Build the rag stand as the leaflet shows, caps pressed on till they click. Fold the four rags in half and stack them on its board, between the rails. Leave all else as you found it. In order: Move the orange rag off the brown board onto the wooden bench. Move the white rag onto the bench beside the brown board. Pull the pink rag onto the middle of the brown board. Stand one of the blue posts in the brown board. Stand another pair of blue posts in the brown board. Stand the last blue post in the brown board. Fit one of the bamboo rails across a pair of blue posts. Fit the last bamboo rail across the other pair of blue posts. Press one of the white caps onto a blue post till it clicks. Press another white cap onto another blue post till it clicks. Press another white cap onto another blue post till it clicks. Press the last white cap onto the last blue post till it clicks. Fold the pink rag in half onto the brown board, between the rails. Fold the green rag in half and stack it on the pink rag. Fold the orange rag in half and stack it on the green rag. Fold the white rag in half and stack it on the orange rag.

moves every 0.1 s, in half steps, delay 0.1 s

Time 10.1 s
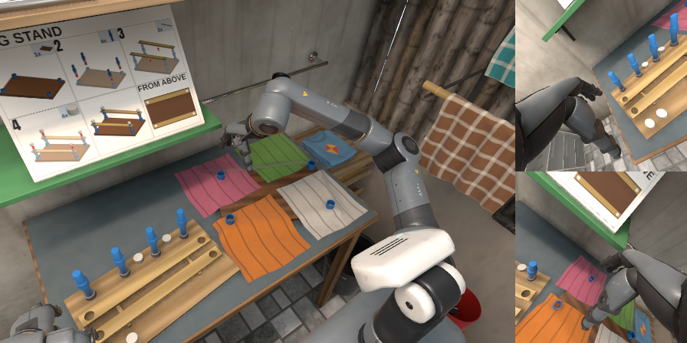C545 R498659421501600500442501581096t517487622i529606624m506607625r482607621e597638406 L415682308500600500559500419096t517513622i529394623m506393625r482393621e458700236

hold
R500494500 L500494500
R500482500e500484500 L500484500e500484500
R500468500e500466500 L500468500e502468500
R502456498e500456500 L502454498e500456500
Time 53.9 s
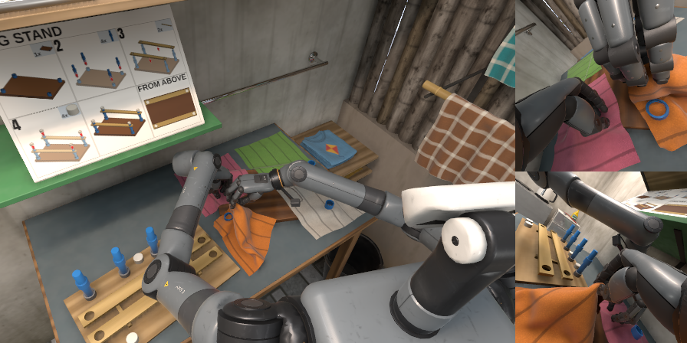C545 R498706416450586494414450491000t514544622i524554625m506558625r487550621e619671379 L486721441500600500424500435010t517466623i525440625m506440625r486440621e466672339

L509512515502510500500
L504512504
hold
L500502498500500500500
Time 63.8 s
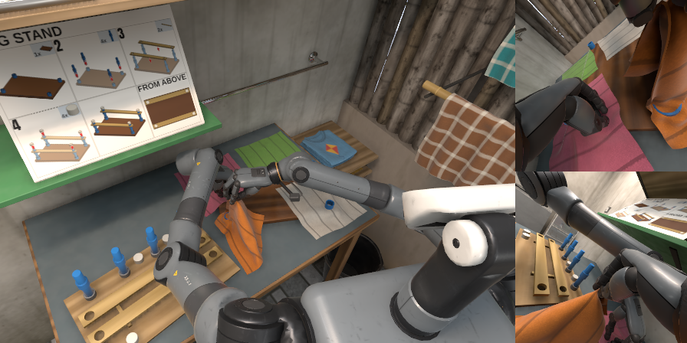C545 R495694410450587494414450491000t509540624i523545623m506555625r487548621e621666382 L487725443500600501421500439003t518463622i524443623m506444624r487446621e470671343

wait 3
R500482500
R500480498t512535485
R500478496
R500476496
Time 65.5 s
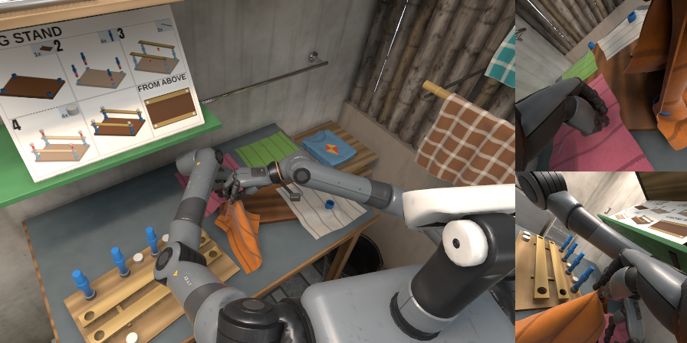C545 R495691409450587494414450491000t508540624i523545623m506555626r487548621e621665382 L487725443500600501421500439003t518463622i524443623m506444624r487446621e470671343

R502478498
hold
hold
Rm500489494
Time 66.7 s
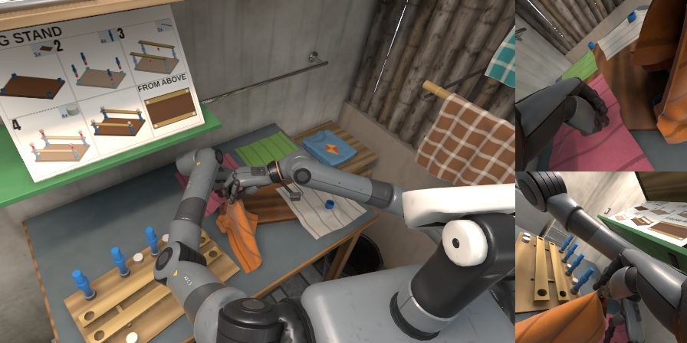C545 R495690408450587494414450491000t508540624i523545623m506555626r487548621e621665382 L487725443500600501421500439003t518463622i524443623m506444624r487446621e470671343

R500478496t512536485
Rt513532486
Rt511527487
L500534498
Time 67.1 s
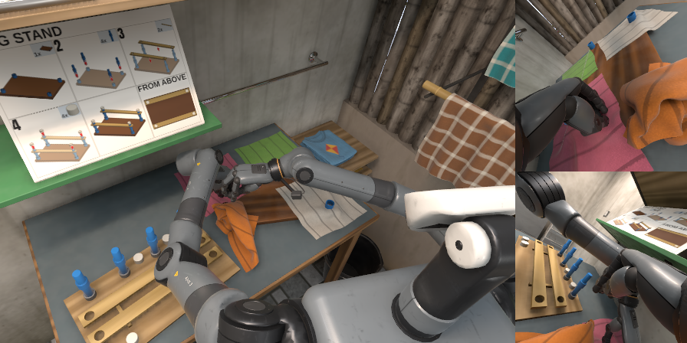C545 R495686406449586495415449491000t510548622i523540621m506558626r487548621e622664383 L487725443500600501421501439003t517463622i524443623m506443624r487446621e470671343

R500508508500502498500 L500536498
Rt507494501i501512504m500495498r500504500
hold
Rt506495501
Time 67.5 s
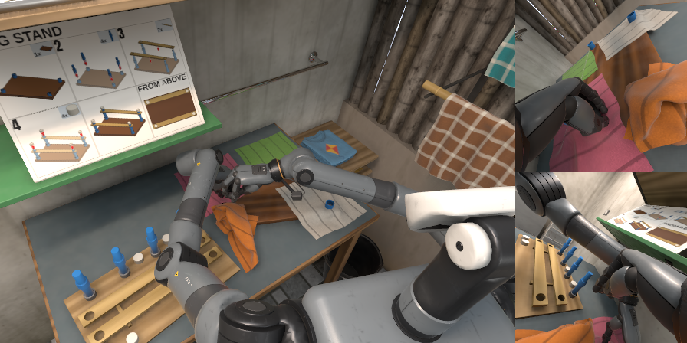C545 R495686406450586496414450491000t510547622i523541621m506558626r487548621e622664383 L487725443500600501421501439003t517463622i524443623m506443624r487446621e470671343

R498504508t508522490i500495497m500489495
Rt509526487i499493496m500488494
R500506506500498498500t507515494i500502501m500496497r499507502
R500510504500496496500t500482505i503529508m500519502r498527504
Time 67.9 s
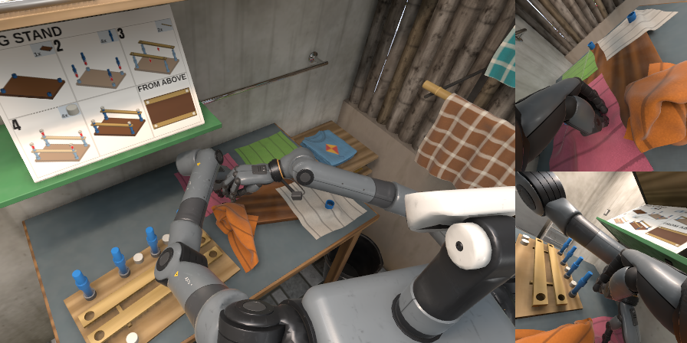C545 R495686406450586496414450491000t512549621i523541620m506557626r487551621e622664383 L487725443500600501421501439003t517463622i524443623m506443624r487446621e470671343

R502512502500496492500t503457505i505552506m500538500r497539502
R504516498503494490500t504446503i505555503m500540499r497537499
R506518498503492488500t504458498
R508518499501492486500i501514497m500512498r499513497
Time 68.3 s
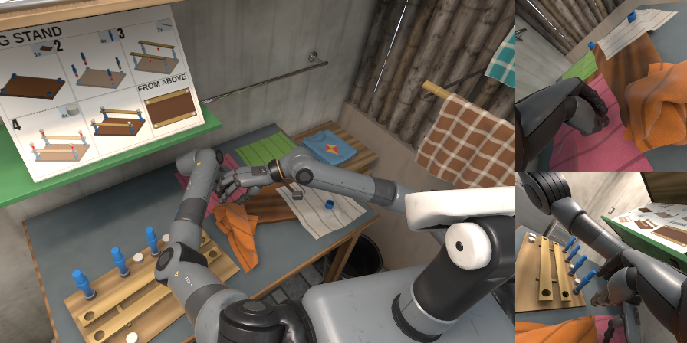C545 R496688405454589495412454487060t514513627i527588628m506591627r484589624e622662383 L487725443500600501421501439003t517463622i524443623m506443624r487446621e470671343

R506518498501492486500m500504499r499507498
R506518498503492488500
R506518498503492488500
R506518498503492486500
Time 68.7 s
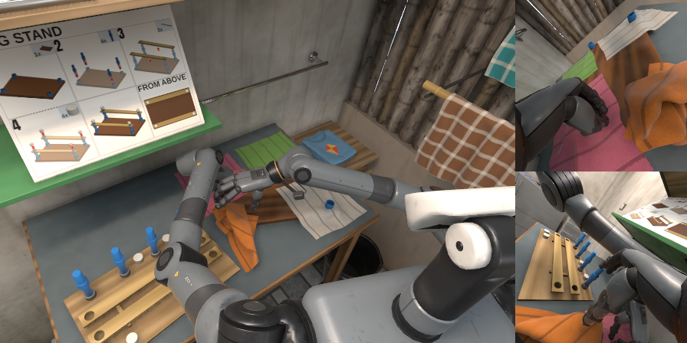C545 R498691403463593495409463481094t516492623i529602625m506602625r482602621e621660385 L487725443500600501421501439003t517463622i524443623m506443624r487446621e470671343

R506518498503492486500
R506518498503492488500
R506518498501492488500
R506518498501492488500
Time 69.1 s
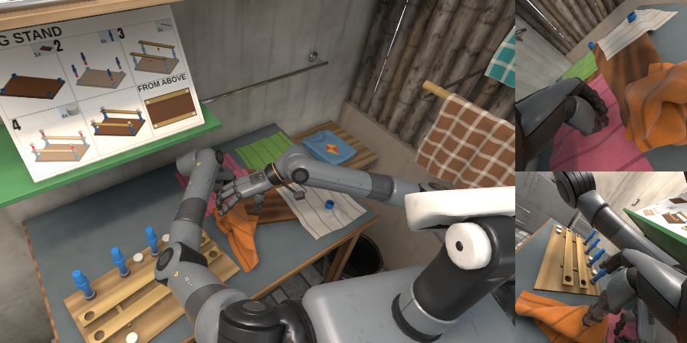C545 R501695402472596496407472475094t516491623i529602625m506602625r482603621e620658386 L487725443500600501421501439003t517463622i524443623m506443624r487446621e470671343

R504518498503492488500
R504520498503492486500
R506520498503492486500
R506520496503492488500
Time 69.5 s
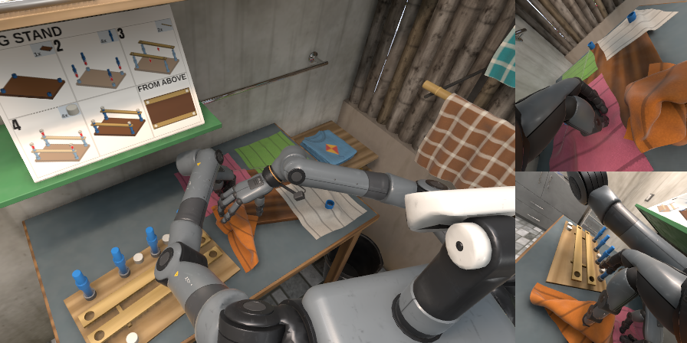C545 R503698400482598496407482468094t516491623i529602625m506602625r482603621e618657386 L487725443500600501421501439003t517463622i524443623m506443624r487446621e470671343

R506524496503492488500
R506526498501492488500
R506532498501492488500
R504536498503492488500
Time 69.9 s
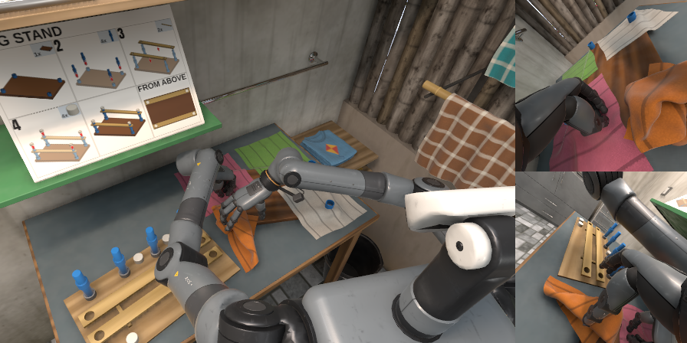C545 R505702398491600498408491462094t516491623i529602625m506602625r482603621e615656387 L487725443500600501421501439003t517463622i524443623m506443624r487446621e470671343

R504538498503492488500
R502538500500494492500
R502540502500498494500
R502540504
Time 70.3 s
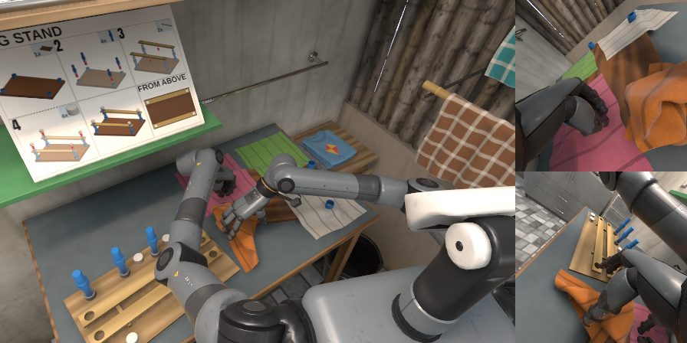C545 R507710396499600499410498457094t516491623i529602625m506602625r482603621e613656387 L487725443500600501421501439003t517463622i524443623m506443624r487446621e470671343

R500542504e496508498
R498542506500498500500
R498540508
R498540506
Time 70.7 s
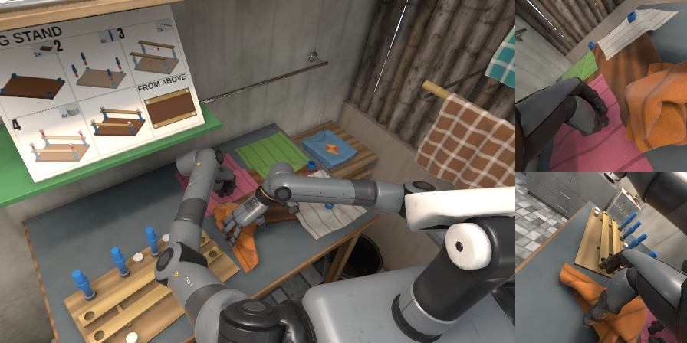C545 R507718396500600500410500457094t516491623i529602625m506602625r482603621e612659386 L487725443500600501421501439003t517463622i524443623m506443624r487446621e470671343

R498538506
R498534506
R500528506
R500522506
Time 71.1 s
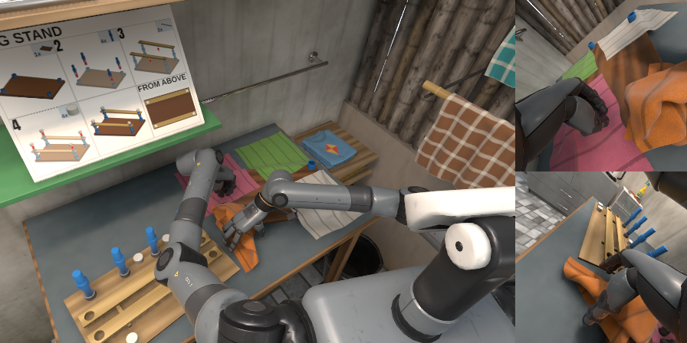C545 R507725396500600500410500456094t516491623i529602625m506602625r482603621e610662384 L487725443500600501421501439003t517463622i524443623m506443624r487446621e470671343

R498514506
hold
hold
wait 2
R498504506
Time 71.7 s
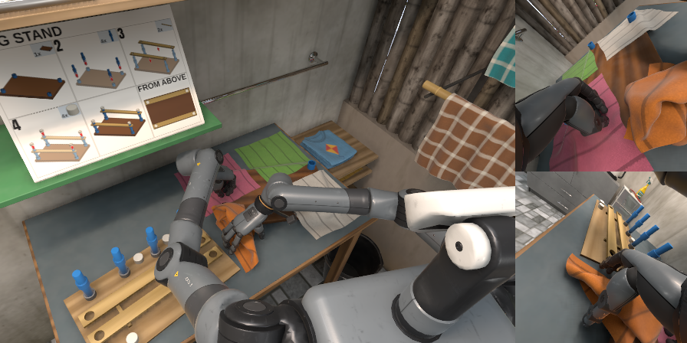C545 R507728396500600500410500456094t516491623i529602625m506602625r482603621e610663384 L487725443500600501421501439003t517463622i524443623m506443624r487446621e470671343

R498506508
R497508510
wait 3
R498504506
R498506506
R498508506
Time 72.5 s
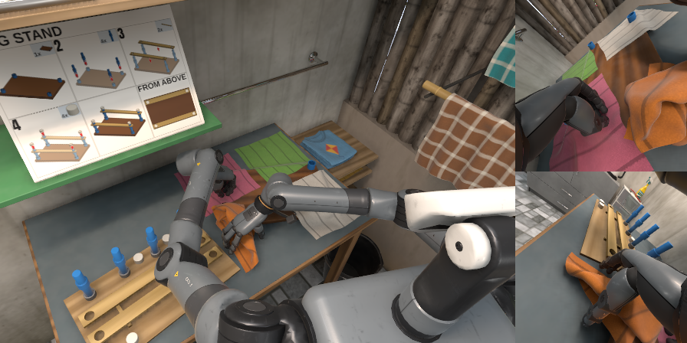C545 R507728397500600500410500456094t516491623i529602625m506602625r482603621e610663384 L487725443500600501421501439003t517463622i524443623m506443624r487446621e470671343

hold
R498506506
R498506506
R498508506
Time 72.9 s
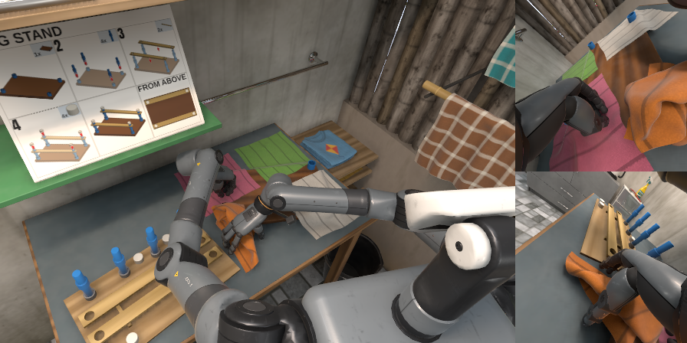C545 R507729397500600500410500456094t516491623i529602625m506602625r482603621e609663384 L487725443500600501421501439003t517463622i524443623m506443624r487446621e470671343

hold
R500508506
hold
hold
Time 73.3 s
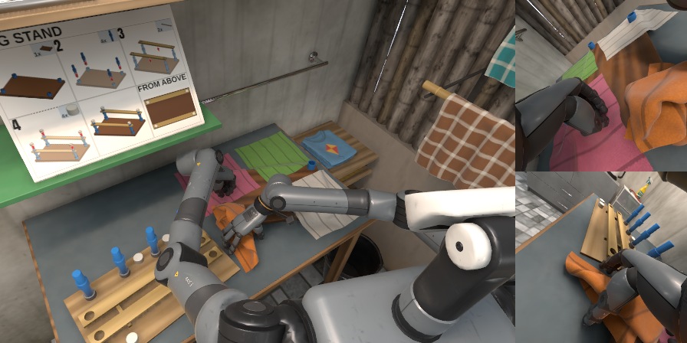C545 R507729397499600500410499456094t516491623i529602625m506603624r482603621e609664383 L487725443500600501421501439003t517463622i524443623m506443624r487446621e470671343

hold
hold
R498510506
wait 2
Rt500504500i500498500m500497500r500497500
R500508506t500506500i500496500m500495500r500495500
Rt500506500m500494500r500495500
Rt500505500i500496499r500495500
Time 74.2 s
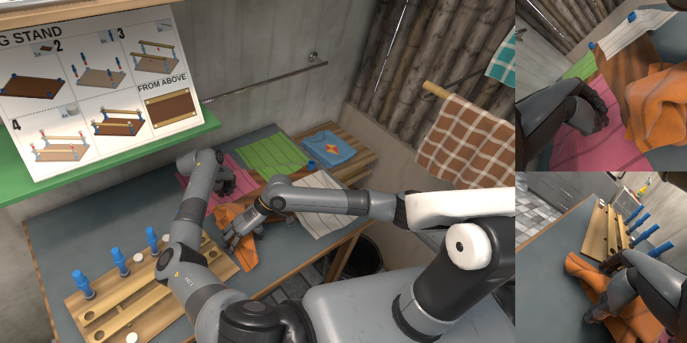C545 R506729397499600500410499456089t517495623i528599625m506601624r483600621e609664383 L487725443500600501421501439003t517463622i524443623m506443624r487446621e470671343

Rt500506500i500496500m500494501r500495500
Rt500506500i500495500m500494501r500495500
R500510506t500507500i499494500r500495500
Rt500507500m500494500r500495500
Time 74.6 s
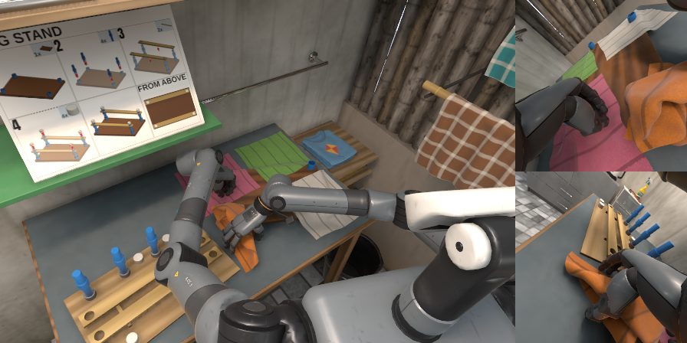C545 R506729397499600500410499456079t517501623i528594625m506599624r483593621e609664383 L487725443500600501421501439003t517463622i524443623m506443624r487446621e470671343

R502508506t500507500i500495500r500495500
Rt500507500i499495500r500495500
Rt501507500i499495500m500494500r500495500
Ri500495500r500495500
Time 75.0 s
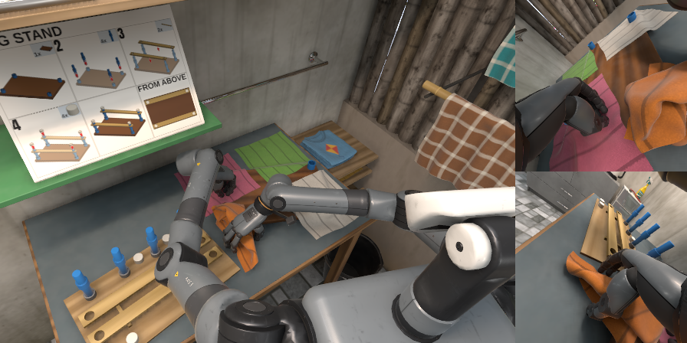C545 R507729397500600500410500456070t516505623i527587625m506596624r484587621e609664383 L487725443500600501421501439003t517463622i524443623m506443624r487446621e470671343

Rt500506500i500495500m500494500r500495500
Rt500506501i500495500m500494501r500495500
Ri500495500r500495500
Rt500505500i500495500m500495500r500495500
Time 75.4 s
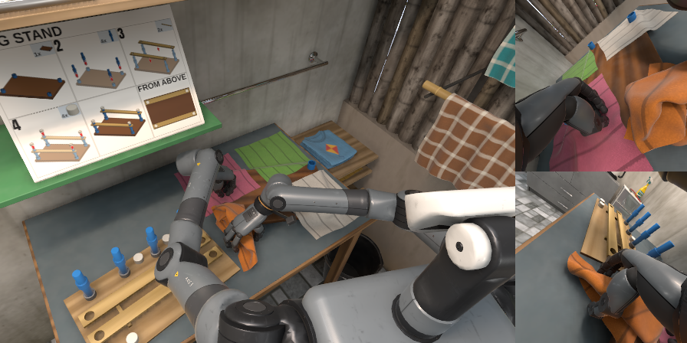C545 R507729397500600500410500456061t516508623i527581625m506591624r484581621e609664383 L487725443500600501421501439003t517463622i524443623m506443624r487446621e470671343

Ri500495500m500495500r500495500
R500508506i500495500m500495500r500495500
Rt501505500m500495500r500495500
Rt500505500i500495500m500495500r500495500
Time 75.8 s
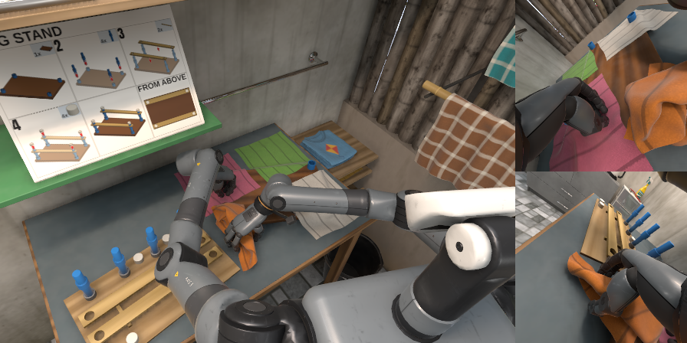C545 R507729397500600500410500456053t516512623i526578625m506585625r485574621e609664383 L487725443500600501421501439003t517463622i524443623m506443624r487446621e470671343

Ri499495500m500495500r500495500
Rt500505500i499495500m500495500r500495500
Rt500504500i499494500m500495500r500495500
Rt500504500i499493499m500495500r500495500
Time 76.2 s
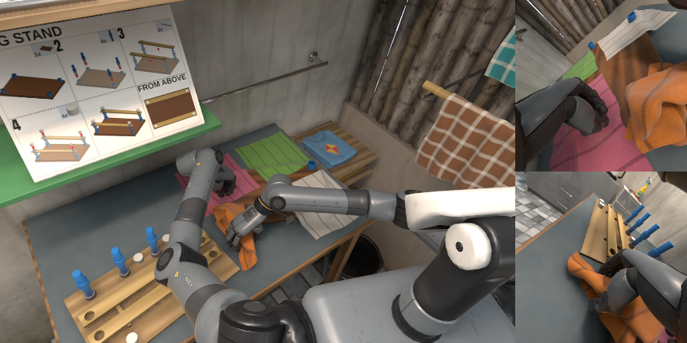C545 R507729397500600500410500456045t516516623i526576625m506580625r486568621e609664383 L487725443500600501421501439003t517463622i524443623m506443624r487446621e470671343

Rt500504500m500495500r500495500
Rt500504500i499493499m500495500r500495500
Rt500504500i500496500m500495500r500495500
Rt500504500i500496500m500495500r500495500
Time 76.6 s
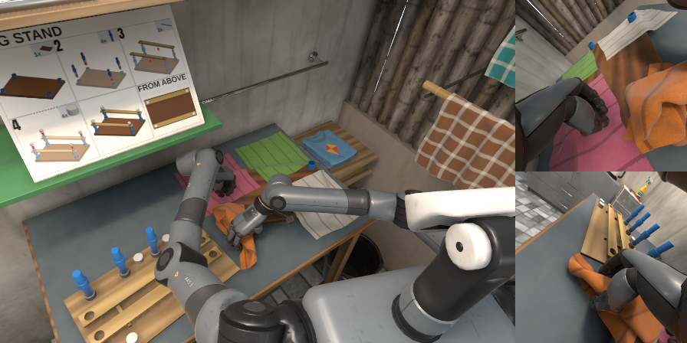C545 R507729397500600500410500456034t517520623i526569624m506573625r486562621e609664383 L487725443500600501421501439003t517463622i524443623m506443624r487446621e470671343

Rt500505500i500496500m500495500r500495500
Rt500506500i500496500m500495500r500495500
Rt500506500i500496500m500495500r500495500
Rt500507500i500496500m500495500r500495500
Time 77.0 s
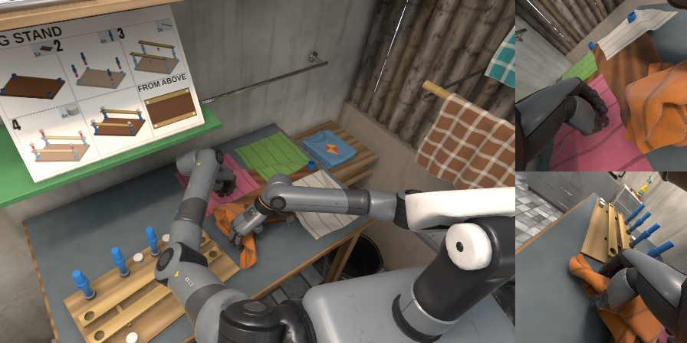C545 R507729397500600500410500456027t517522624i525564624m506567625r487556621e609663383 L487725443500600501421501439003t517463622i524443623m506443624r487446621e470671343

Rt500508499i500496500m500495500r500495500
Rt500509499i500496500m500495500r500495500
Rt500510499i500496500m500495500r500496500
R496508504i500495500m500495500
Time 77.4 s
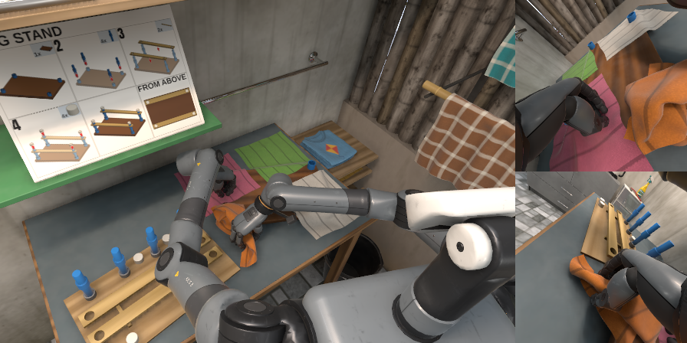C545 R507729397500600501410501456020t517524624i525559625m506561625r487550621e609663384 L487725443500600501421501439003t517463622i524443623m506443624r487446621e470671343

Rt500510499i500495500m500495500
Rt500510499i500495500m500494500
Rt500510499i500495500m500494500
Rt500510499i500495499m500494499
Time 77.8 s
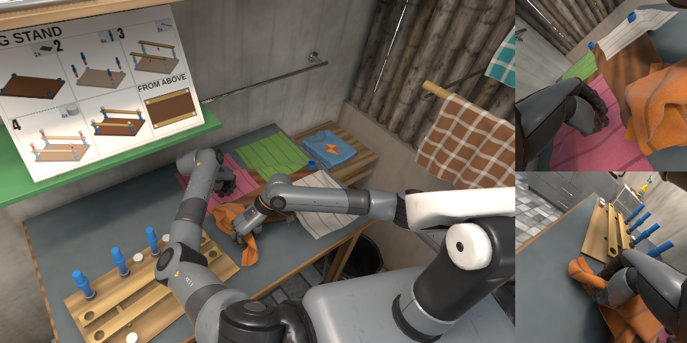C545 R507729397500600501410501456009t516529624i524554625m506555625r487548621e609663384 L487725443500600501421501439003t517463622i524443623m506443624r487446621e470671343

Rt501510499i500495499m500494499
Rt501511499
Rt501511497m500499499
Rt502523492i499491496m500494497
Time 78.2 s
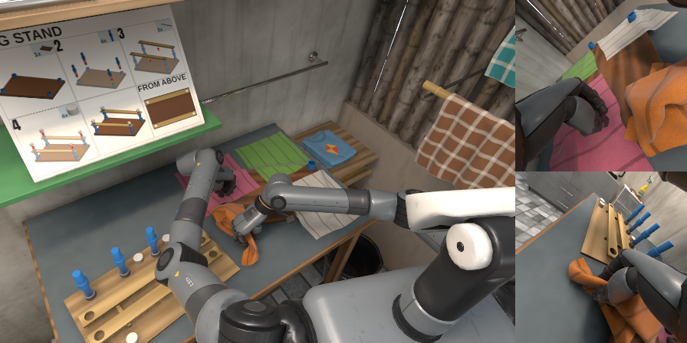C545 R507729397500600501410501456002t516532625i524550625m506549625r487548621e609663384 L487725443500600501421501439003t517463622i524443623m506443624r487446621e470671343

R498502504t504533487i499484493m500491495
R498498498t505537484i499482492m500489495
R500492494
R502488494
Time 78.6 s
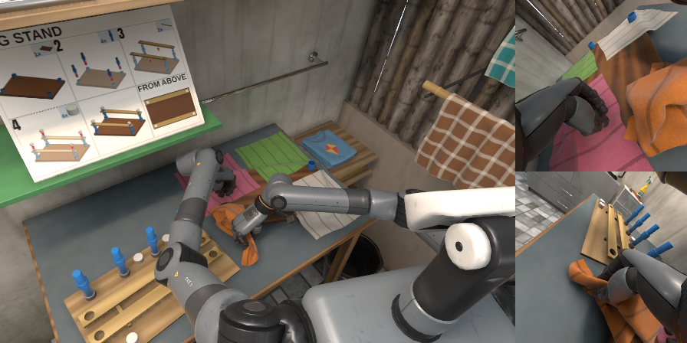C545 R507728396500600500410500456000t516533625i524549624m506550625r487548621e610663384 L487725443500600501421501439003t517463622i524443623m506443624r487446621e470671343

R502486494
R502486496t505537484m500489494
R502488498
R500494500
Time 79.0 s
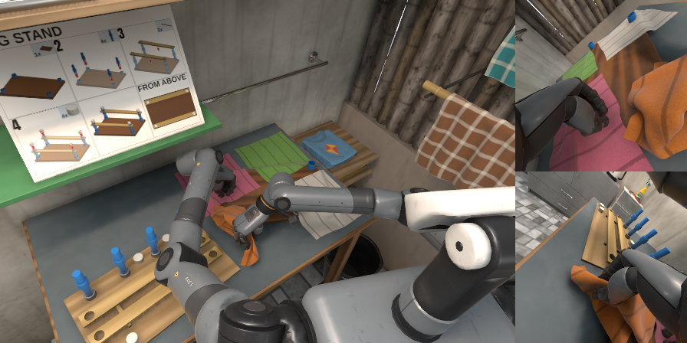C545 R508724394500600500410500456000t516533625i524548624m506550625r487548621e612662384 L487725443500600501421501439003t517463622i524443623m506443624r487446621e470671343

R500502504
hold
hold
hold
R500502500
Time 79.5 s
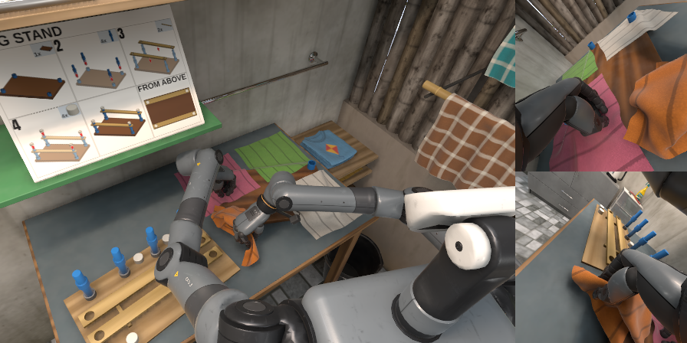C545 R508723393500600500410500456000t516533625i524548624m506550625r487548621e613662384 L487725443500600501421501439003t517463622i524443623m506443624r487446621e470671343

R502500496
R504500494
R504500492
R502502496
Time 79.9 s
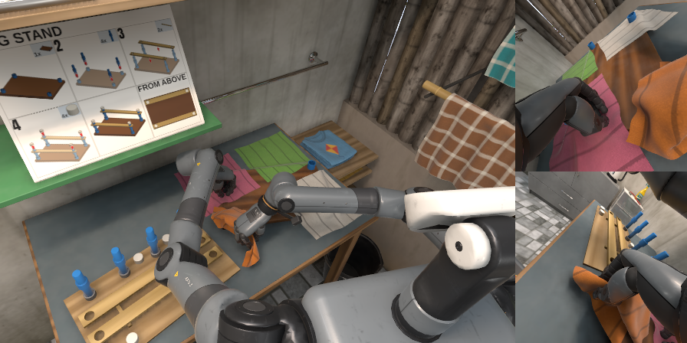C545 R509722391500600500410500456000t515534625i524548624m506550625r487548621e614662384 L487725443500600501421501439003t517463622i524443623m506443624r487446621e470671343

hold
hold
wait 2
R504504498
R506502492
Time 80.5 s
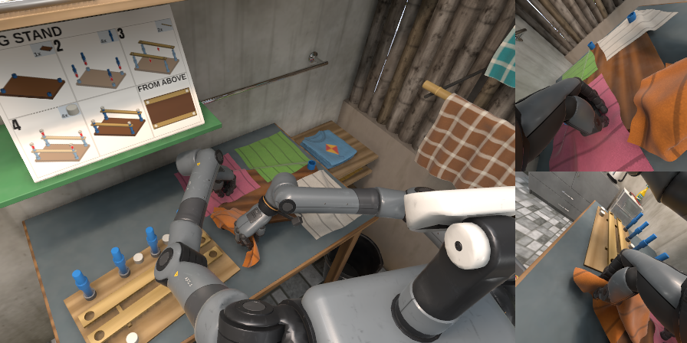C545 R509722391500600501410500456000t514534625i524548624m506550626r487548622e615662384 L487725443500600501421501439003t517463622i524443623m506443624r487446621e470671343

R507500488
R507502488
R507504490
Rr501493497
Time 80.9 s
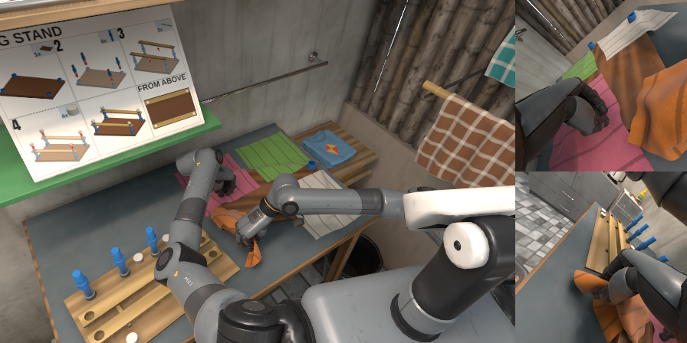C545 R510721389499600501410500456000t512535624i524547624m506552626r487550622e617662384 L487725443500600501421501439003t517463622i524443623m506443624r487446621e470671343

hold
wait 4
R506506492
R509504487
R511502483
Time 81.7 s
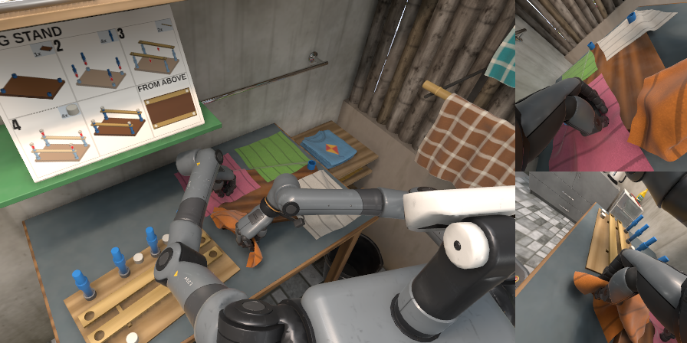C545 R510721389499600501410500456000t512535624i523547624m506552626r487549622e617662384 L487725443500600501421501439003t517463622i524443623m506443624r487446621e470671343

R511502483
R511506487 L500534498
Rt512535485
hold
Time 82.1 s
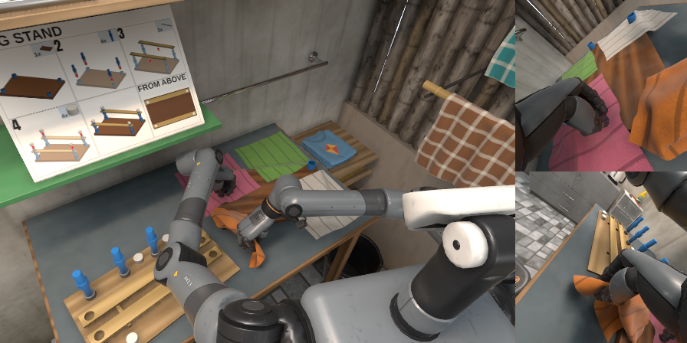C545 R511720387499600502410500456000t508535624i523544623m506553627r487550622e619661384 L487725443500600501421501439004t517463622i524443623m506443624r487446621e470671343

hold
L498532496
hold
hold
R507506488
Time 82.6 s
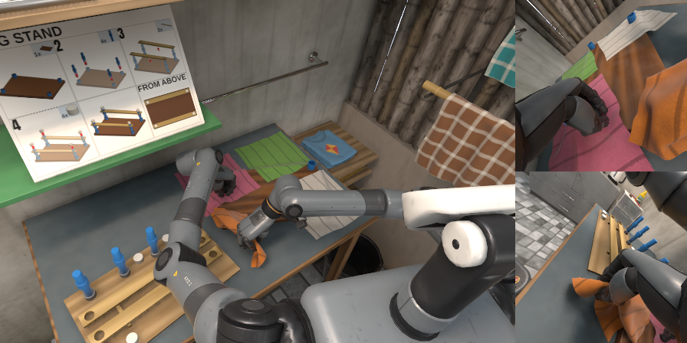C545 R511720387499600501410500456000t508535624i523544622m506553627r487550622e619661384 L487725443500600501421501439004t517463622i524443623m506443624r487446621e470671343

hold
R505504486 L500532498
R501502480
R499500478
R501502478
